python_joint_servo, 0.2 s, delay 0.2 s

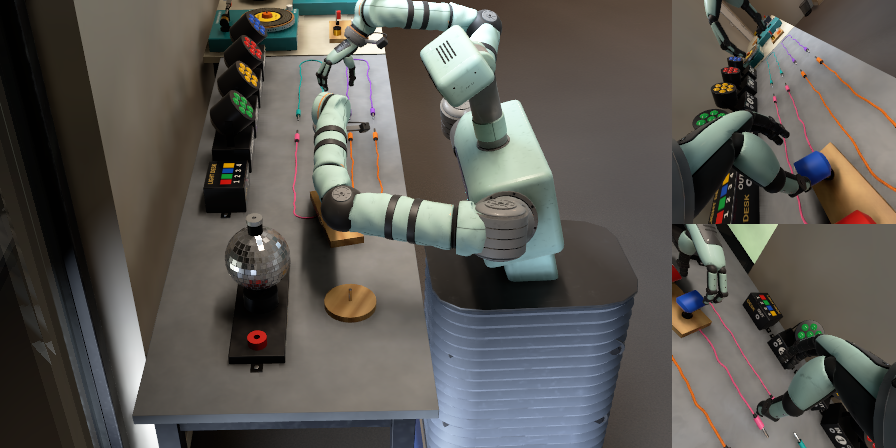R joints 97 134 -71 115 141 -72 11, 404 -460 217, 0 0 -100, 96 26 0, 56, tips 13 5 105, 20 74 105, 5 74 105. L joints 106 9 -58 81 99 -82 40, 435 -235 129, 0 0 -100, -23 97 0, 56, tips 13 -5 104, 20 -74 106, 6 -74 105. Torso joints 141. Base. Camera 433 1495 1149, -1 -82 -57, -100 2 -1
right.servo_j([1.698, 2.332, -1.237, 2.007, 2.461, -1.265, 0.188])
right.gripper.move(0.056)
right.move_thumb(0.013, 0.005, 0.105)
right.move_index(0.020, 0.074, 0.105)
right.move_middle(0.005, 0.074, 0.105)
left.servo_j([1.853, 0.165, -1.014, 1.409, 1.727, -1.432, 0.692])
left.gripper.move(0.056)
left.move_thumb(0.013, -0.005, 0.104)
left.move_index(0.020, -0.074, 0.106)
left.move_middle(0.006, -0.074, 0.105)
torso.move(0.141)
base.move(0.000, 0.000, 0.000)

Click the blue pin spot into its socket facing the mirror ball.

right.gripper.move(0.057)
right.move_thumb(0.012, 0.004, 0.104)
right.move_index(0.020, 0.074, 0.106)
left.servo_j([1.796, 0.159, -1.045, 1.436, 1.652, -1.387, 0.686])
left.move_middle(0.005, -0.073, 0.105)
